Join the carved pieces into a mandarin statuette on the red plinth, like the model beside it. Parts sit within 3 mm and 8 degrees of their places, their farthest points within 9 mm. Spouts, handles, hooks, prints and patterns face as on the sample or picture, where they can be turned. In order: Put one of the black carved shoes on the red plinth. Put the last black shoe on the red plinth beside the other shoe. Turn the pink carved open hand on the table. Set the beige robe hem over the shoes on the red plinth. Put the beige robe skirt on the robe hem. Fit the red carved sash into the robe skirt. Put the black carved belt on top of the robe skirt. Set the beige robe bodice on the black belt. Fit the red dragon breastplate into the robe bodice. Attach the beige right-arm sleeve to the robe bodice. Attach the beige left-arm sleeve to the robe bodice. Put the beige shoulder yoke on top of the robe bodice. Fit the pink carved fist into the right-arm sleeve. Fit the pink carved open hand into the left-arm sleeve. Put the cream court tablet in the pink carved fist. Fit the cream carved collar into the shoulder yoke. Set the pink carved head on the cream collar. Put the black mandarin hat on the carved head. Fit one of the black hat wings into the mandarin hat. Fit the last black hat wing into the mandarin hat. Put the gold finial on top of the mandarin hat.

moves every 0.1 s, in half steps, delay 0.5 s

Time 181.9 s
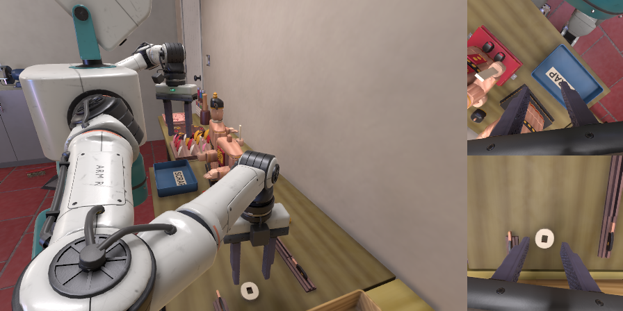C524 R516615345500600500598500521057e479541280 L459570453501600500404500527057e419508517

hold
R500498500
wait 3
R500510500
R497520501e506488501
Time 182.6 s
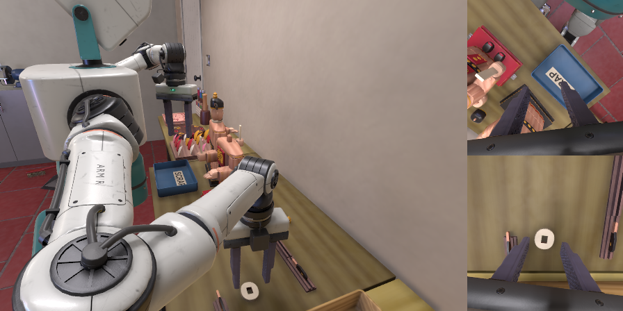C524 R516617345500600499598500521057e479541280 L459570453500600500404500527057e419508517

R497530501502500501500e507480499
R497536501e511478501
R498534499
R500524500500498500500
R500512500
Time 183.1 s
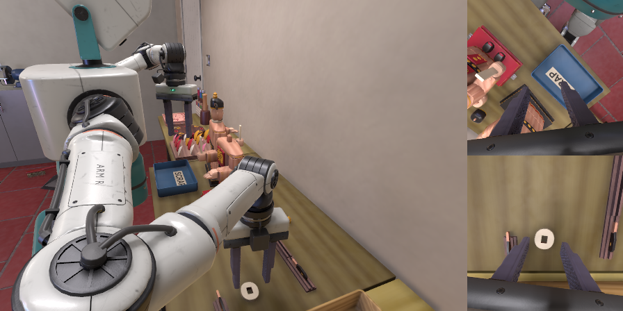C524 R516617345500600500598500521057e479541280 L459570453500600500404500527057e419508517

hold
hold
R500500500500500500460
R500500500500500500460
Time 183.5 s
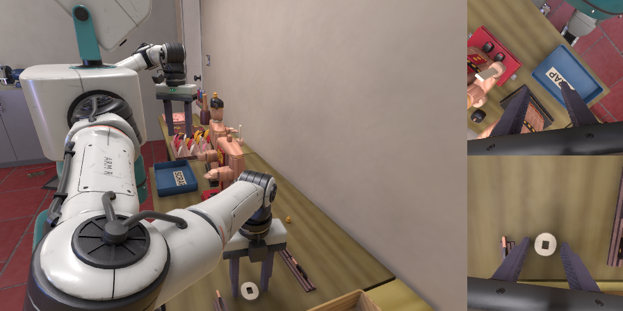C524 R516624345500600500598500521057e481537281 L459570453500600500404500527057e419508517

R500500500500500500460
R500500500500500500460
R500500500500500500490
R500500500500500500490
R500500500500500500490
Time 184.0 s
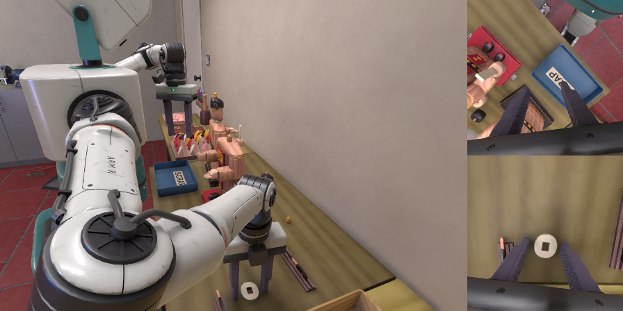C524 R516626345500600500598500522057e482537281 L459570453500600500404500527057e419508517

hold
R500498500
R499486502
R500468504
R499446513
R499430527500498500500
R497422546
R494422563499496502500
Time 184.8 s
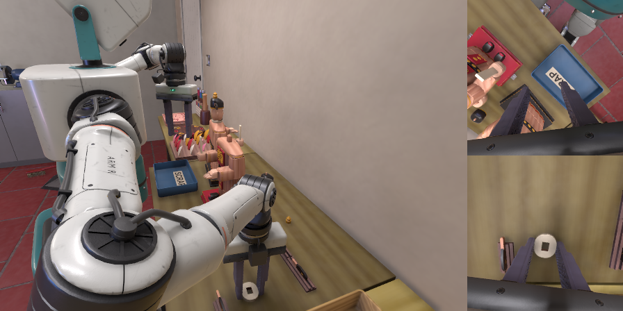C524 R516626345500600500598500522039e482537281 L459570453500600500404500527057e419508517

R494422570499494502500
R494420570500494500500
R493420569500496500500
R493422569500496500500
